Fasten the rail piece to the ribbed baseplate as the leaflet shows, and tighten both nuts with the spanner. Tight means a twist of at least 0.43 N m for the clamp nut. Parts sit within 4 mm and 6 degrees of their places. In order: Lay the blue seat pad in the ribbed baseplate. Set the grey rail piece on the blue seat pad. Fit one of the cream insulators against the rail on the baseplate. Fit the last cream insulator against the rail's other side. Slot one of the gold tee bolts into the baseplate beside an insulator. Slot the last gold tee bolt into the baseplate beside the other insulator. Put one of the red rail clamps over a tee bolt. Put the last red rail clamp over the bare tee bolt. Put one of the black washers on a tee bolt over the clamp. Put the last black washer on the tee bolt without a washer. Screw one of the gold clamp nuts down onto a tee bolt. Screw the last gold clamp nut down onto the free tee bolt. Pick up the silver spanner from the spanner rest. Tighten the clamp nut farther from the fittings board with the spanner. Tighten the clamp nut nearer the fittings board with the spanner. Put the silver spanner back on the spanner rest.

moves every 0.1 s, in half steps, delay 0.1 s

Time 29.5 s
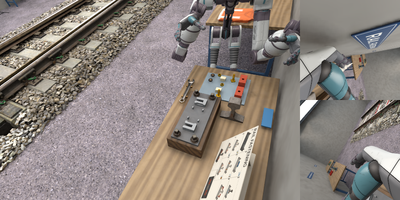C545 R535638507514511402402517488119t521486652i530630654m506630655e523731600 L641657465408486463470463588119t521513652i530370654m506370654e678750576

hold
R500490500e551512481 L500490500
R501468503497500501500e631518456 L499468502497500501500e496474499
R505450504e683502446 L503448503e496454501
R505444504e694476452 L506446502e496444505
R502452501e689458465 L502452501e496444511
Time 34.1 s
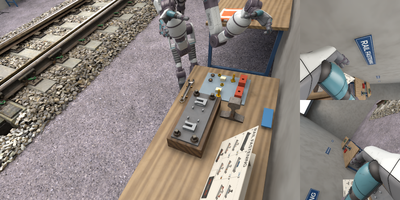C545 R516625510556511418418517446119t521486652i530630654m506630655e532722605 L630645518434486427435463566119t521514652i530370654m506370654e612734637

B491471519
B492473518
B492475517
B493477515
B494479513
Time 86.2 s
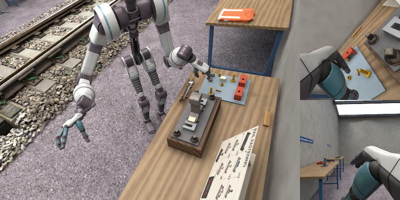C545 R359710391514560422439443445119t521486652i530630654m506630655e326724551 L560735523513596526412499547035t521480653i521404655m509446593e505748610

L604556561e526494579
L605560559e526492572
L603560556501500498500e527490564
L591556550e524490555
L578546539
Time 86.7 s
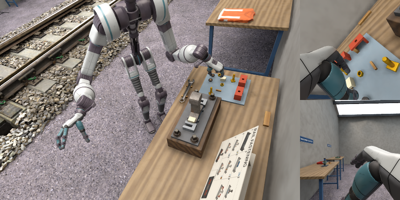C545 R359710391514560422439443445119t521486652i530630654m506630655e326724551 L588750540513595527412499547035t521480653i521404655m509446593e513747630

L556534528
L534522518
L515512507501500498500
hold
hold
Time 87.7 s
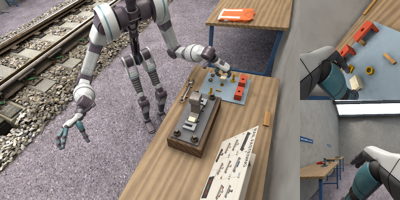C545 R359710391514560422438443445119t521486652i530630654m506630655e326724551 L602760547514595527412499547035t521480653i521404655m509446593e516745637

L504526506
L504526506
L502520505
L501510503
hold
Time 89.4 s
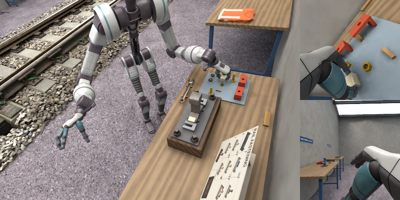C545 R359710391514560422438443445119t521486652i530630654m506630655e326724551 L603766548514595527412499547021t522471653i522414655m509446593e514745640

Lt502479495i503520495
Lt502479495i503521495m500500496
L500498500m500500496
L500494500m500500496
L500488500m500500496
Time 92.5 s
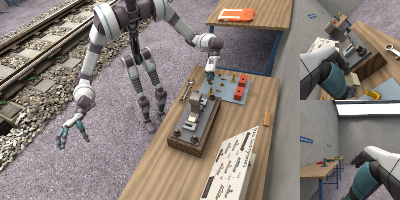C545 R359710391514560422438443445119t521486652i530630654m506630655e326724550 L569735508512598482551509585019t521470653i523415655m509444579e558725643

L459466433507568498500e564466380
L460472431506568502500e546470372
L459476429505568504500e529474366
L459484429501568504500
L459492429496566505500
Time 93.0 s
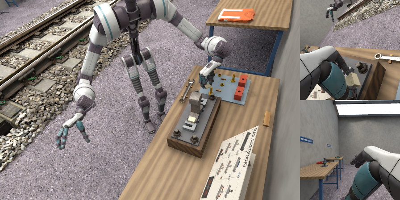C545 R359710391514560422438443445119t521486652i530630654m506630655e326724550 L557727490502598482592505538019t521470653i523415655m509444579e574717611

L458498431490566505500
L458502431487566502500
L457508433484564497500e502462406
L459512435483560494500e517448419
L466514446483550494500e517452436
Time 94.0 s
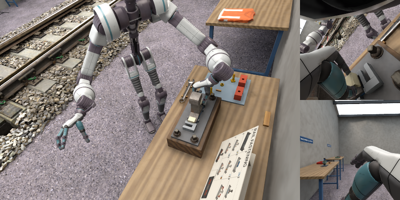C545 R359710391514560422438443445119t521486652i530630654m506630655e326724550 L540732463483594469588500452019t521470653i523415655m509444579e574703569

hold
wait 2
L500502500
L503506499
L503510499
L501512498
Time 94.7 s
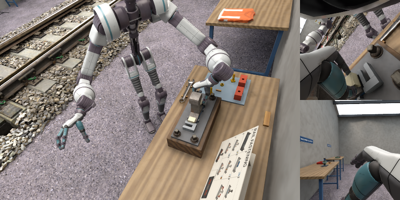C545 R359710391514560422438443445119t521486652i530630654m506630655e326724551 L540732463484594469588500452019t521470653i523415655m509444579e574703569

L501516498
L501518498
L500516500
L500512500
L500508500
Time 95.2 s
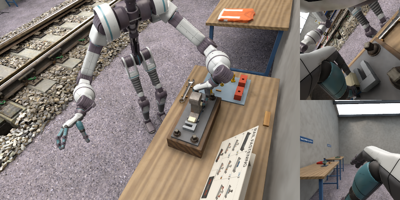C545 R359710391514560422438443445119t521486652i530630654m506630655e326724551 L540736462483594469588500452019t521470653i523415655m509444579e573704570

hold
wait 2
Lt503482496i503517496
Lt501492499i501507499
Lt500501500i500499500
hold
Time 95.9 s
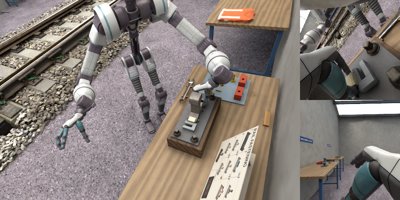C545 R359710391514560422438443445119t521486652i530630654m506630655e326724551 L540737462484594469588500452020t522470653i523415655m509444579e573704570

Lt500501500
Li500500499
Lt500502500i500498500
Lt500506500i499494500m500501503
Lt500508500i499492500m500501507
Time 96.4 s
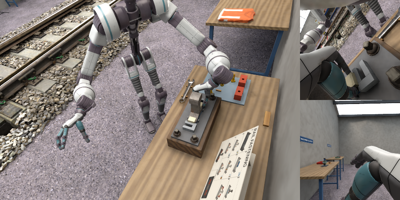C545 R359710391514560422438443445119t521486652i530630654m506630655e326724551 L540737462484594469588500452024t521473653i522412655m509444579e573704570

Lt500505500i499494500m500502509
Li500498500m500501509
Lm500500507
hold
L501496503
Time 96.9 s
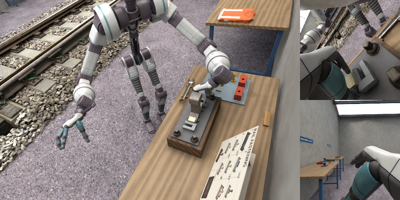C545 R359710391514560422438443445119t521486652i530630654m506630655e326724551 L540737462484594469588500452032t521479653i522406655m509446591e573704570

L502490505
L505482510502496501500
L509474518504490501500t500498500i500501500
L515468530506478500500t500495500i500505500
L524468542509464499500t500494500
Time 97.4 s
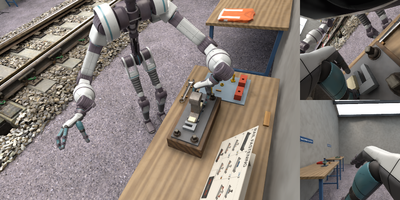C545 R359710391514560422438443445119t521486652i530630654m506630655e326724551 L542733465485594470590501457032t521478653i522406655m509446592e574704572

L530472555511452499500t500495500i500505500
L534476562512444502500t500496500i501505500
L535482565512438502500t500496500
L535490565509436499500t500496499i500504499
L534500562507436498500t500499500i500501500
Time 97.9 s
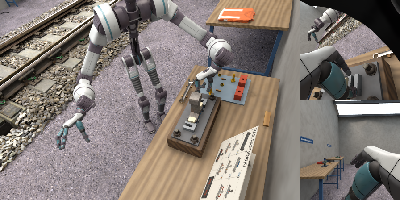C545 R359710391514560422439443445119t521486652i530630654m506630655e326724551 L551726481500597476600502507021t521471653i523414655m509446592e582705593

L532512562504436499500t500499500i500501500
L531526559503436499500t500493499i501506499m500500498
L527536558499436496500t500499500i499500500m500500501
L524544555498436495500i500499500
L522548552498436495500e470516602
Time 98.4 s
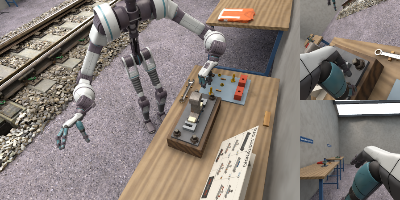C545 R359710391514560422439443445119t521486652i530630654m506630655e326724551 L560732497515598484578498563015t522467653i523417654m509446592e584706624

L521552551496436492500e456526593
L519554549494436487500t500501500e444536583
L517550544494442487500e436542569
L514544539493450489500e431546553
L510532527495464490500
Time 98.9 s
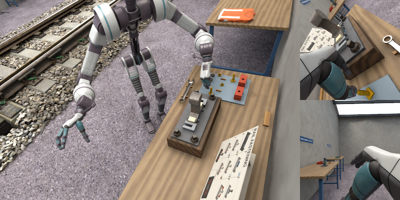C545 R358710391514560422438443445119t521486652i530630654m506630655e326724551 L566745511529595492531498595018t521469653i523415654m509446593e572713648

L505526516496478492500
L504512508498488495500
hold
hold
hold
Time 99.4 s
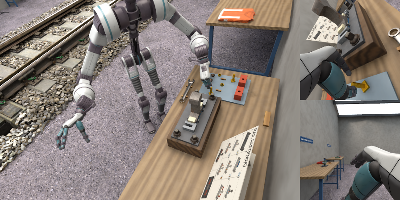C545 R359710391514560422438443445119t521486652i530630654m506630655e326724550 L567749514534594495516500599018t521469653i523415654m509446593e562719653

L503504499500498500500
L505510498502494501500
L508520496502490501500
L508528494502488501500
L510536495502488501500
L515536494500490500500
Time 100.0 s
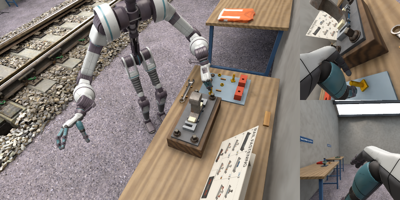C545 R359710391514560422438443445119t521486652i530630654m506630655e326724550 L569753514534594498510499600018t521469653i523415654m509446593e559722652

L513534498500494500500
L510526501
L506518500
L503510499
hold
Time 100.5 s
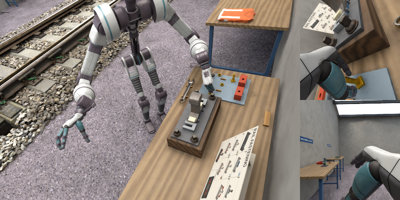C545 R359710391514560422438443445119t521486652i530630654m506630655e326724550 L572761513534594500505498600018t521469653i523415654m509446593e556724651

hold
Lt500498500
Lt500495500i500503500
hold
Lt500496500
Lt500496500i500503500
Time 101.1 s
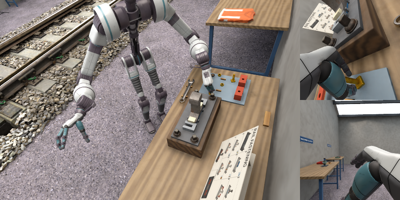C545 R359710391514560422438443445119t521486652i530630654m506630655e326724550 L572762513534594500505498600013t521465653i523418654m509446593e556724651

Lt500496500i500503500
Lt500496500i500503500
Lt500496500i501503500
Lt500496500i501503500
Lt500501500i501503500
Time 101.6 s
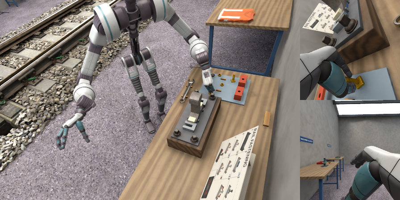C545 R359710391514560422438443445119t521486652i530630654m506630655e326724550 L572762513534594500505498600006t522460653i524422654m509446593e556724651

Li500503501
Li500503501
Li500504500
Li500504500
Lt501494499i501506498m500500499
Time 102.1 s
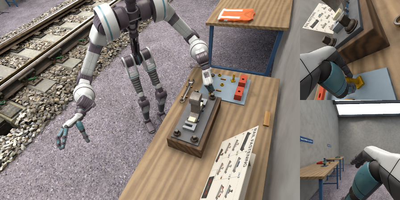C545 R359710391514560422438443445119t521486652i530630654m506630655e326724550 L572762513534594500505498600005t521461653i524426655m509446593e556724651

Lt501488497i502511496m500500496
Lt501484495i502515494
L500496500i502514495m500500496
L500492500t501486496m500500496
L500484500m500500496
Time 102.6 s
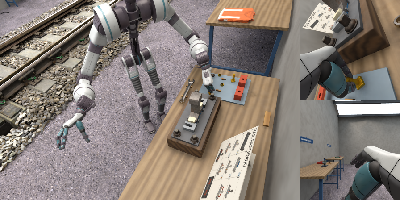C545 R359710391514560422438443445119t521486652i530630654m506630655e326724550 L572761513534594500505498600001t522458653i524428654m509446589e556724651

L500478500m500500496
L500474500m500500496
L500472500
L500478500m500500496
L500486500
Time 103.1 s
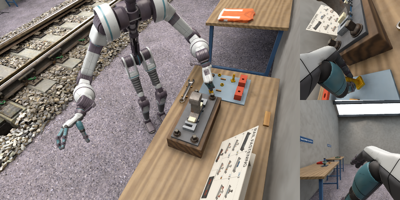C545 R359710391514560422438443445119t521486652i530630654m506630655e326724550 L572755513534594500505499600001t522458653i524428654m509446583e558723651

hold
L500496500m500499498
hold
hold
L494486500
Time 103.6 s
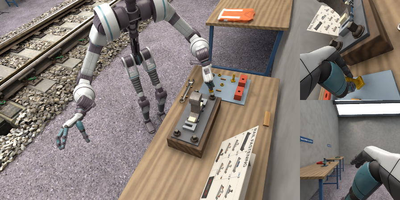C545 R359710391514560422438443445119t521486652i530630654m506630655e326724550 L572754513534594500505498600002t522458653i524428654m509445579e559723650

L486468497
L472444495500498500500
L461422491500496500500
L447404482500490500500e493522432
L434398469499484502500
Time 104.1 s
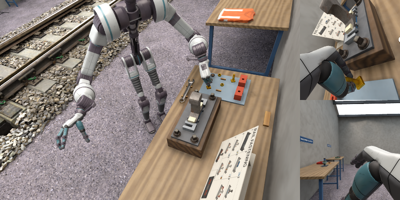C545 R359710391514560422438443445119t521486652i530630654m506630655e326724550 L565740512534594500503499600002t522458653i524428654m509445579e560723646

L422404455497478503500
L416414444497472503500
L409430431497468503500
L404444421497464503500
L401460411499464502500
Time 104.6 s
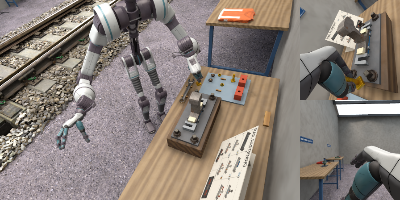C545 R359710391514560422438443445119t521486652i530630654m506630655e326724550 L543718498530595504478502598002t521458653i524428654m509445579e551733612

L404472408500466500500
L421484422498472499500
L439492437498478499500e419504415
L451498445501480498500e388514432
L445502439501478498500e371510433
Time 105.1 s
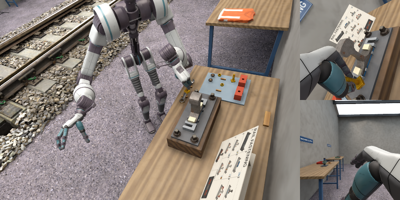C545 R359710391514561422438443445119t521486652i530630654m506630655e326724550 L522713477528595512453503588002t521458653i524428654m509445579e531735575

L431508417501474496500e371494425
L425518396502468494500e389476416
L436532385500466494500e420462413
L453546383500466494500e456454418
L475556388500466494500e492446419
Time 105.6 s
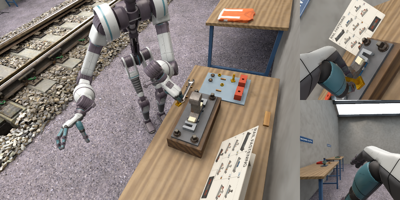C545 R358710391514561422438443445119t521486652i530630654m506630655e326724550 L505718453526594522430503571002t521458653i524428654m509445579e500731554

L492560398498470493500e514442427
L507562418498476495500e526448441
L512552441496482499500e527460458
L512536466498490499500e521476475
L508520484497496501500e514490490
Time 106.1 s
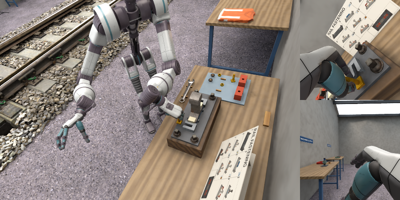C545 R359710390514561422438443445119t521486652i530630654m506630655e326724550 L504732431525593528415507552002t521458653i524428654m509445579e502716535

L504510495e509498499
hold
hold
hold
hold
hold
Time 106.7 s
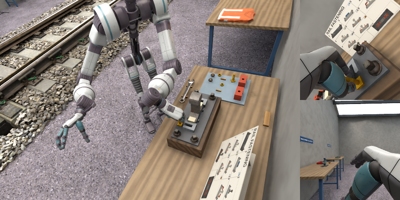C545 R359710391514560422439443445119t521486652i530630654m506630655e326724551 L505734430524593528415507552002t521458653i524428654m509445579e504715534

L502504501501500498500e514494496
L504506499e523492495
L510506497e523492495
L513504492e522490493
L518502489e524486491
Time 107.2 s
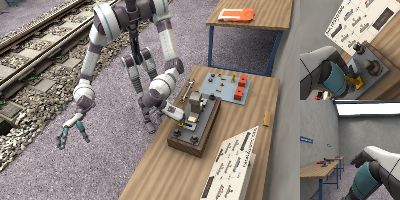C545 R359710391514560422439443445119t521486652i530630654m506630655e326724551 L506735429525593528415508552002t521458653i524428654m509445579e508714533

L521502488500500500500t502486496i502513496e524486491
L523500487e524484491
L523500487e526484492
L523500487e526484492
L525502488e524486491
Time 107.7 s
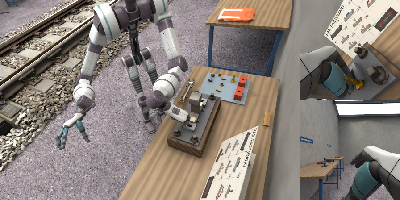C545 R359710391514560422438443445119t521486652i530630654m506630655e326724551 L512736426526593528415508552001t521458653i524428655m509445579e514710530

L523500487e523484493
L521500488e523484493
L520500490e521484494
L515500494e518488496
L508500496e516488495
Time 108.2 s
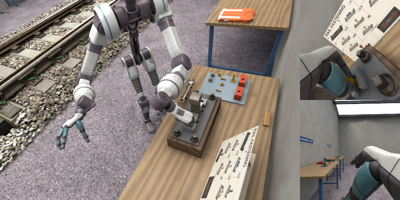C545 R359710391514560422438443445119t521486652i530630654m506630655e326724551 L518736423525593528415508552001t521458653i524428655m509445579e520705528

L503500497
hold
hold
Lt504487496
Lt503490497i502511496
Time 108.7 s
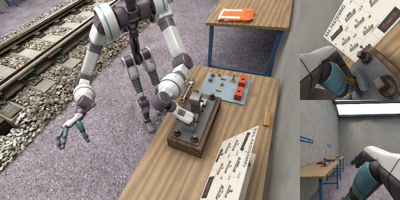C545 R359710391514560422438443445119t521486652i530630654m506630655e326724551 L518736422525593528415508552001t521458653i524428655m509445579e522704528

Lt501497499i501504499
L500502500t499500500i500499500
Lt499501500
Li500499500
Lt500501500
Lt500503500i499498500
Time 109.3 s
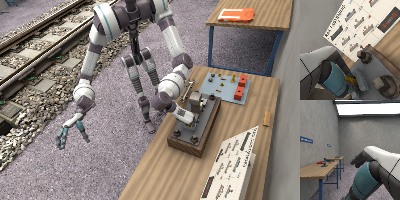C545 R358710391514560422438443445119t521486652i530630654m506630655e326724551 L518736422525593528415508552004t521459653i524425655m509445579e522704528

Lt501508500i499492499m500501503
Lt501510500i499489499m500500505
Lt501507501i499492500m500503507
Lt500502500i499497500m500501509
Lm499500508
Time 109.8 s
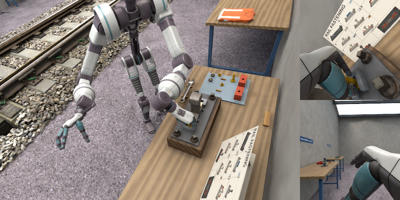C545 R359710391514560422438443445119t521486652i530630654m506630655e326724551 L518736422525593528415508552017t521468653i523416654m509446584e522704528

L500498500m500500504
L498492499m500500503e506492496
L497486497m500499502e512484489
L496476492e511476485
L492466491e499482485
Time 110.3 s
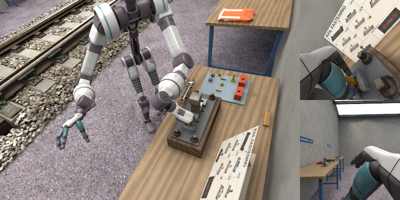C545 R359710391514560422438443445119t521486652i530630654m506630655e326724551 L518734422526593528415508552016t521468653i523416655m509447592e524702527

L490450492e493484485
L486440497497500501500e465508492
L492426506493498502500i500501500e422538507
L495426520493496502500t501495499i501505499m500500498e401550517
L504416537491496501500t500499500i500502500m500500501e406548521
